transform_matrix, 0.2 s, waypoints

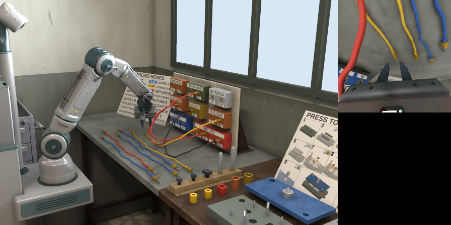R 580 187 59, 27 45 -85, -86 51 0, 29. Base. Camera -266 -1459 611, 50 83 -25, 86 -51 0
matrix: -0.433 -0.860 0.271 0.580 -0.731 0.511 0.452 0.187 -0.527 -0.002 -0.850 0.059; gripper: 0.029
base: 0.000 0.000 0.000

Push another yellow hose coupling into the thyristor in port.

matrix: -0.414 -0.874 0.255 0.580 -0.737 0.486 0.469 0.189 -0.534 0.007 -0.845 0.037
